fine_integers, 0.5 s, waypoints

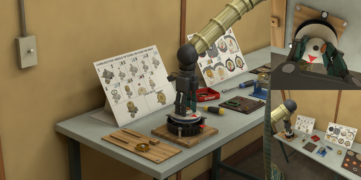R 616 -156 110, 1 0 -100, -9 -100 0, 54. Camera -315 1297 809, 60 -73 -34, -77 -63 -1
61648,-15648,11013,-31379,1356,-129,5362

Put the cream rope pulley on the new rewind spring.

61665,-15598,9688,-31376,1355,-152,4380
